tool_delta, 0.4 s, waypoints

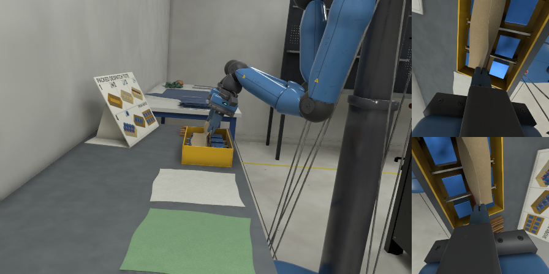R 39 272 1373, -35 94 0, -94 -35 -1, 2. L 41 272 1187, -35 94 0, 94 35 1, 2. Base. Camera 1193, 2 25 97, 100 -7 0

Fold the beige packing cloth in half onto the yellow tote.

R500481510496500500498 L500520510504500500498 B500500500
